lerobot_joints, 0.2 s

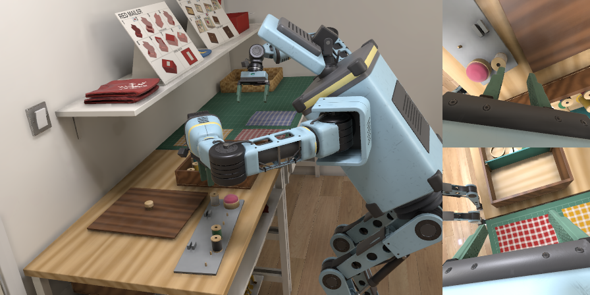R joints -14 125 48 93 145 -71 -72, 529 -278 212, -2 56 -83, 100 4 0, 110. L joints 121 51 -84 107 -90 94 -70, 511 254 89, 1 -1 -100, 81 -59 1, 41. Torso joints 308. Base. Camera -147 1464 749, 41 -83 -37, -91 -40 -11
{"right_j1.pos": -14.4, "right_j2.pos": 124.8, "right_j3.pos": 47.9, "right_j4.pos": 92.7, "right_j5.pos": 144.8, "right_j6.pos": -70.6, "right_j7.pos": -72.0, "right_grip.pos": 100, "left_j1.pos": 120.7, "left_j2.pos": 51.1, "left_j3.pos": -83.7, "left_j4.pos": 106.9, "left_j5.pos": -90.3, "left_j6.pos": 93.8, "left_j7.pos": -70.5, "left_grip.pos": 38, "t1.pos": 307.5, "forward.pos": 0.0, "left.pos": 0.0, "turn_left.pos": 0.0}

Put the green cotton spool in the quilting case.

{"right_j1.pos": -14.6, "right_j2.pos": 124.9, "right_j3.pos": 47.8, "right_j4.pos": 92.8, "right_j5.pos": 144.7, "right_j6.pos": -70.5, "right_j7.pos": -72.0, "right_grip.pos": 100, "left_j1.pos": 120.9, "left_j2.pos": 59.7, "left_j3.pos": -84.2, "left_j4.pos": 112.2, "left_j5.pos": -89.9, "left_j6.pos": 93.4, "left_j7.pos": -72.5, "left_grip.pos": 38, "t1.pos": 309.0, "forward.pos": 0.0, "left.pos": -0.1, "turn_left.pos": 0.0}
